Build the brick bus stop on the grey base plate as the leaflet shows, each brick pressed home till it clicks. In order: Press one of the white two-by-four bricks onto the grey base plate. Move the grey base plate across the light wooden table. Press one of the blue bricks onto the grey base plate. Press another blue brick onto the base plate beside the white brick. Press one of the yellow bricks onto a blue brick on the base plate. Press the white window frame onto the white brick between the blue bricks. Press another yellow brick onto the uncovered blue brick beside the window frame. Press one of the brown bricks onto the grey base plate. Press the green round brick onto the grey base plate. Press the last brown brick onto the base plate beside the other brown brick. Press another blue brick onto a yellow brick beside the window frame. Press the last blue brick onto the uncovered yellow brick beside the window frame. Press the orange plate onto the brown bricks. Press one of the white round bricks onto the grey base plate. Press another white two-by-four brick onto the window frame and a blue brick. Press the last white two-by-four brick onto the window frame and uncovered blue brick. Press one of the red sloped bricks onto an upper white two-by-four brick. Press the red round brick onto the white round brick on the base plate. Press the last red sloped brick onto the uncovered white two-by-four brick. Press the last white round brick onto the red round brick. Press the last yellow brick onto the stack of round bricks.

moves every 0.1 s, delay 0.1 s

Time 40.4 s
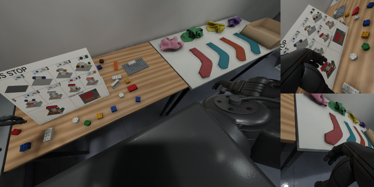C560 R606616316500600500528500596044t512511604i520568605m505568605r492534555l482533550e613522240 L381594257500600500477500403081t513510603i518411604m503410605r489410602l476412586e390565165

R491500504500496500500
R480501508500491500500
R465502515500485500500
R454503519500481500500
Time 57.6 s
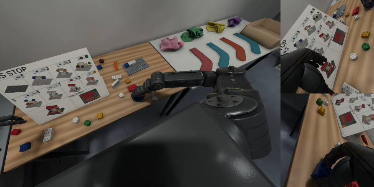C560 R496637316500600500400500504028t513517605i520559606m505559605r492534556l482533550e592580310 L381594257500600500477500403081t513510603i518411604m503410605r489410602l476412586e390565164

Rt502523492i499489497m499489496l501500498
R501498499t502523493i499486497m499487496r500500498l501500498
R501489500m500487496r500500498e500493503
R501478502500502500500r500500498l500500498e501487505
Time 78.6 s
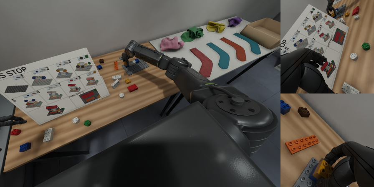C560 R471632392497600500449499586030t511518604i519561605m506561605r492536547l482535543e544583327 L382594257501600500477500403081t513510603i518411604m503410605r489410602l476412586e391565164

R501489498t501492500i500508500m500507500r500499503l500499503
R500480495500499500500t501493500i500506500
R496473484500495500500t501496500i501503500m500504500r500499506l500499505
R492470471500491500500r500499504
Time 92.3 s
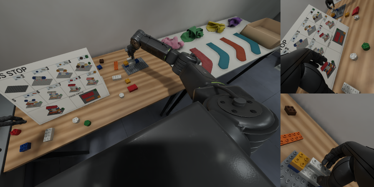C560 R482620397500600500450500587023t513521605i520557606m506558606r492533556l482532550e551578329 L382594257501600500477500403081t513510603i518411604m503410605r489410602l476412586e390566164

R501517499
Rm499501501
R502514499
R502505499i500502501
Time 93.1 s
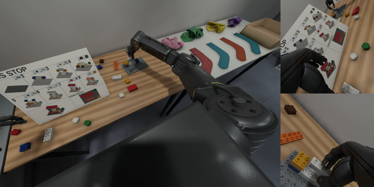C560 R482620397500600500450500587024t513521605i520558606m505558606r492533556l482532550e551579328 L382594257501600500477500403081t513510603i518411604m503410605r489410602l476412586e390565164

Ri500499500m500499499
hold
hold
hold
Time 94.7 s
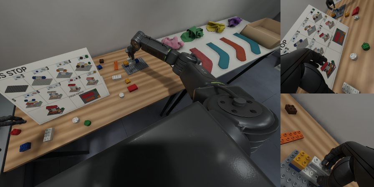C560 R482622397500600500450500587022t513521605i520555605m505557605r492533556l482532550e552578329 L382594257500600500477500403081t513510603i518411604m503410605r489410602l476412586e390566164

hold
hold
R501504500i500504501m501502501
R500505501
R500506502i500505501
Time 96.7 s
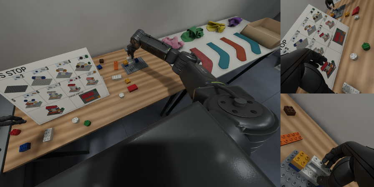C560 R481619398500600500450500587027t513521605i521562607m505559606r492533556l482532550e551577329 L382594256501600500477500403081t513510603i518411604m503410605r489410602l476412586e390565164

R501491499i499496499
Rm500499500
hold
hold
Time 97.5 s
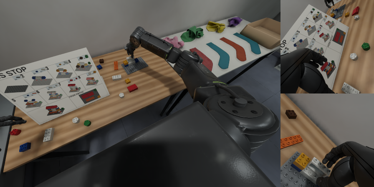C560 R481616395500600500450500587028t512519605i520560606m505560606r492533556l482532550e553577329 L382594256501600500477500403081t513510603i518411604m503410605r489410602l476412586e391565164

R494509443
R493510437e520511491
R493511434499499500500
R493512433499498500500
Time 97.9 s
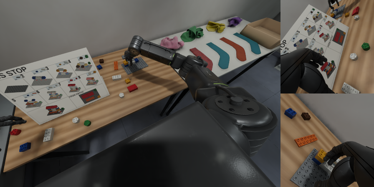C560 R479619377500600501450499586044t512511605i520568606m505567606r492533556l482532550e559581326 L382594257501600500477500403081t513510603i518411604m503410605r489410602l476412586e390566164

R493514437e510510492
R494516444e507505496
R496518458e504503497
R498520472499499500500
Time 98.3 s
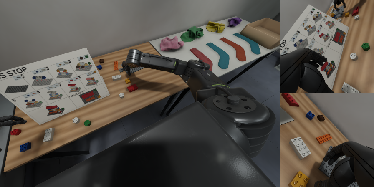C560 R476623358500600501449500586044t512511605i520568606m505567606r492533556l482532550e563584324 L382594257501600500477500403081t513510603i518411604m503410605r489410602l476412586e390565164

R499515485
hold
hold
hold
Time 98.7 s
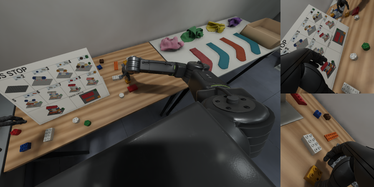C560 R476628353500600500448500585044t512511605i520568606m505567606r492533556l482532550e564585323 L382594257501600500477500403081t513510603i518411604m503410605r489410602l476412586e390565164

hold
R501509499
R501519499
R501525499
R501525499
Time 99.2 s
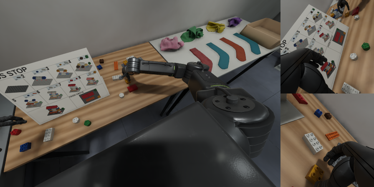C560 R476630353500600500448501585044t512511605i520568606m505567606r492533556l482532550e564586323 L382594257501600500477500403081t513510603i518411604m503410605r489410602l476412586e390565164

R501518500
hold
hold
hold
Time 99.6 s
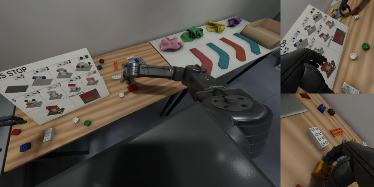C560 R476637353500600500448501585044t512511605i520568606m505567606r492533556l482532550e563589321 L382594257501600500477500403081t513510603i518411604m503410605r489410602l476412586e390565164

hold
Rt500504500i500497500m500497500
Rt500510500i500491500m500491500
Rt500513500i500488500m500488500
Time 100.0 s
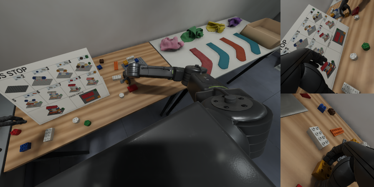C560 R476637353500600500448500585040t513513605i520566606m505566606r492533556l482532550e563589321 L382594257501600500477500403081t513510603i518411604m503410605r489410602l476412586e390565164

Rt500503499i500497499m500498499
Rt501511497i499495498m500495498r500500499l500501499
Rt502521493i499491497m500491496r500500497l501500498
R501498499t503526492i499487497m499488496l501500498
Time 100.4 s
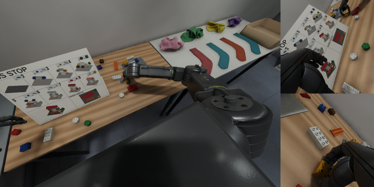C560 R476637353500600500448500585027t513520604i520560605m505560605r492533555l482533550e563589321 L382594257501600500477500403081t513510603i518411604m503410605r489410602l476412586e390565164

R501489500t502524492l501500498
R501477502m499488496r500500498l501500498
R504464511500501500500r500500498
R507456521r500500498l500500498
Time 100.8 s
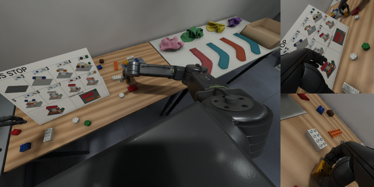C560 R476633353500600500448500585026t512521604i520559605m505559605r492533552l483533547e564588322 L382594257501600500477500403081t513510603i518411604m503410605r489410602l476412586e390565164

R512457536e504475512
R515461549r500500498l500500498e503473512
R518467559
R519471563
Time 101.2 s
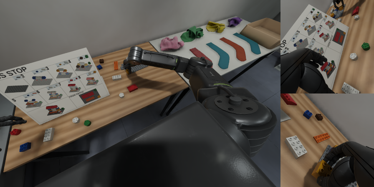C560 R479620365500600499448501586026t512521604i520559605m505559605r492533550l482533545e565581325 L382594257501600500477500403081t513510603i518411604m503410605r489410602l476412586e390565164

R520473565501501501500r500501498l500501499
R520474565
R520475566
R520479565
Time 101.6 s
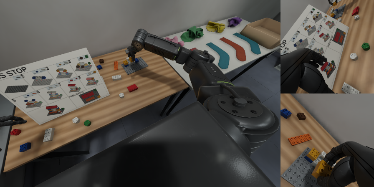C560 R485612385500600499449501586026t512521604i520559605m505559605r492534548l482534544e563575328 L382594257500600500477500403081t513510603i518411604m503410605r489410602l476412586e390565164

R518496560
R516515552501501500500
R511536535
R507548520
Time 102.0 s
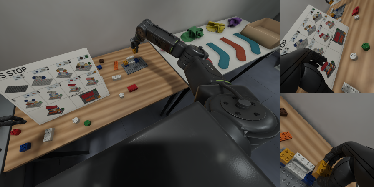C560 R490611404499600499449501586026t512521604i520559605m505559605r492534548l482534544e556571330 L382594257500600500477500403081t513510603i518411604m503410605r489410602l476412586e390566164

R504548508
R502540501
R502526499
hold
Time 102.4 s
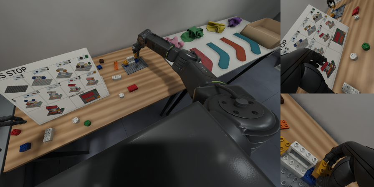C560 R491625407500600500450500586026t512521604i520559605m505559605r492534548l482534544e550576330 L382594256500600500477500403081t513510603i518411604m503410605r489410602l476412586e391566164

R500505499
hold
hold
hold
R500502498500499500500
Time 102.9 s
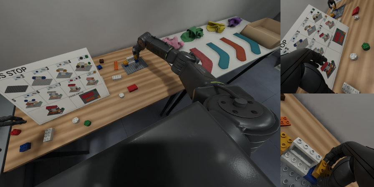C560 R491627407500600500450500586026t512521604i520559605m505559605r492534548l482534544e550577329 L382594256501600500477500403081t513510603i518411604m503410605r489410602l476412586e391566164

R498505497
R498505497
R499504498
R500503498
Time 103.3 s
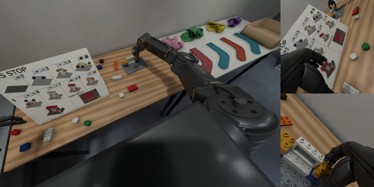C560 R490629407500600500449500586026t512521604i520559605m505559605r492534548l482534544e549578329 L382594256500600500477500403081t513510603i518411604m503410605r489410602l476412586e390566164

hold
R500502499
hold
R501504499
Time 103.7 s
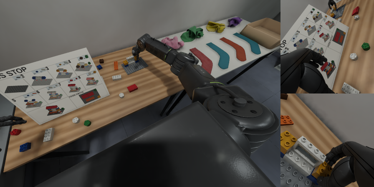C560 R490630407500600500449500586026t512521604i520559605m505559605r492534548l482534544e549578329 L382594256500600500477500403081t513510603i518411604m503410605r489410602l476412586e390566164

R501505499
R501505499
hold
hold
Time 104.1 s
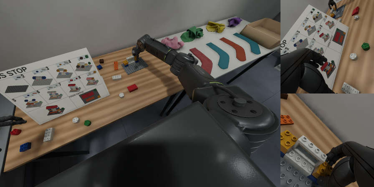C560 R490630407500600500449500586026t512521604i520559605m505559605r492534548l482534544e549579329 L382594257500600500477500403081t513510603i518411604m503410605r489410602l476412586e390566164

hold
R501508499t503529488i498484495m500485494r500501499l500501499
R501510499t504531488i498483495m500484494
R501511499t504531487
Rr499501500
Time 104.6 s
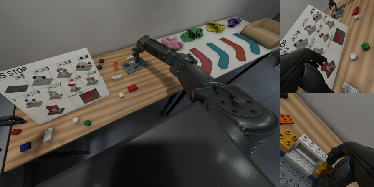C560 R490631407500600500449499586025t512521604i520559605m506559605r492535547l482535543e548579329 L381594257501600500477500403081t513510603i518411604m503410605r489410602l476412586e390565164

hold
hold
R501503499t503524492i498487497m499488496 L499488502500499500500
R501500499t501509498i499496499m500496499 L498475503500498500500e494487505
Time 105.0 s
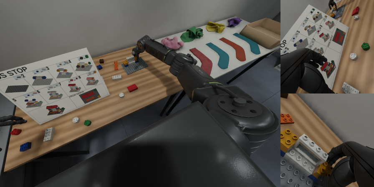C560 R490632408500600501449499586025t512521604i520559605m506559605r491535547l482535543e548579329 L381594257501600500477500403081t513510603i518411604m503410605r489410602l476412586e390565165

R501499499t500499500i500501500m500501500 L496458505500496500500e491481507
Rt500499500m500501500 L495446506500494500500e488474511
Rt500499500i500502500m500502500 L494438507500494501500e486473515
R501497499t500499500i500502500m500502500 L494438507500494501500e485477519
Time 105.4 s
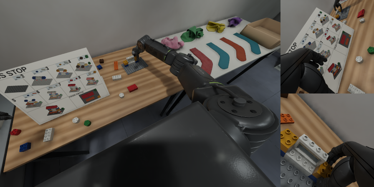C560 R490631407500600500449500586030t512518604i520561605m506561605r491536547l482535543e549579328 L380581258500600500481500402081t513510603i518411604m503410605r489410602l476412586e388561166

R501490499t500494500i500506500m500505500r500499501l500500501 L495445506500495500500
R502480499t501492500i500507500m500507500r500499504l501498502 L496457505
R506468498i500504500m500504500r500499503l500498504e513486504 L498473502
R512460496t500497500r500499505l500499503
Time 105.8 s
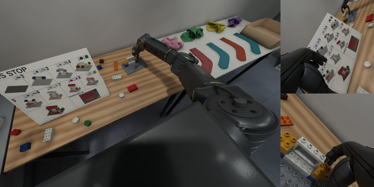C560 R490628407500600500449500586042t512512604i520567605m506567605r491534550l482534544e549578329 L378565260500600500486500401081t513510603i518411604m503410605r489410602l476412586e384554171

R524462489m499500500 L501494500
R533468480r500500504l501500501
R528478470r500500502l501500501
R516485463r500500502l500500501 L501499499
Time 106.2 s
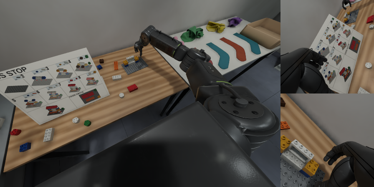C560 R497617403500600501449499586044t512511604i520568605m505568605r491534554l482533547e559574329 L378563260500600500486500401081t513510603i518411604m503410605r489410602l476412586e383553173

R503490464l500500501
R497493469l500500501
R496496480l501500501
Rl500500501
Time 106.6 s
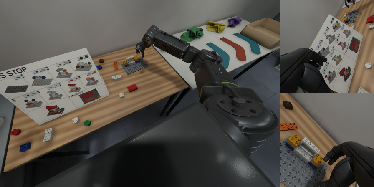C560 R499613393500600501449499586044t512511604i520567605m505568605r491534556l482533548e569573326 L377563260500600500486500401081t513510603i518411604m503410605r489410602l476412586e383553173

Rl500500501
Rl500500501
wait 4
L502499499
hold
hold
L501499499
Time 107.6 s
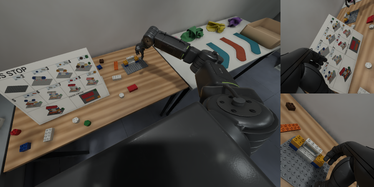C560 R498613391500600500449500586044t512511604i520567605m505568605r491534556l482533550e570574326 L378563260500600500486500401081t513510603i518411604m503410605r489410602l476412586e383553173

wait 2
B503500500
B510500500
R500500500 B521500500
B533500500
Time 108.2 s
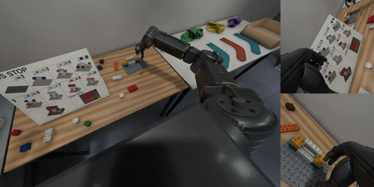C560 R498613391500600500449500586044t512511604i520567605m505568605r491534556l482533550e570574327 L378562260500600500486500401081t513510603i518411604m503410605r489410602l476412586e382553174

B543500500
B549501500
B553501500
B555500500
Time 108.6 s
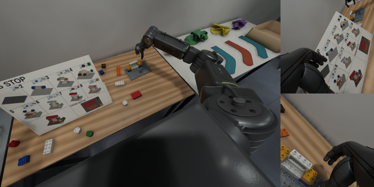C560 R498613391500600500449500586044t512511604i520567605m505568605r491534556l482533550e570574326 L377563260500600500486500401081t513510603i518411604m503410605r489410602l476412586e383553173

B554500501
B550501501
B544501500
B536500500
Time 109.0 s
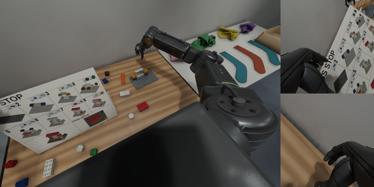C560 R498614391500600500449500586044t512511604i520567605m505568605r491534556l482533550e570574325 L378563260500600500486500401081t513510603i518411604m503410605r489410602l476412586e383553172

B527500500
B516500500
hold
hold
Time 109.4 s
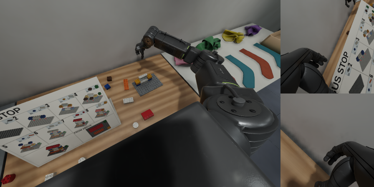C560 R498613390500600500449500586044t512511604i520567605m505568605r491534556l482533550e571573325 L378563259500600500486500401081t513510603i518411604m503410605r489410602l476412586e384553171

hold
hold
hold
hold
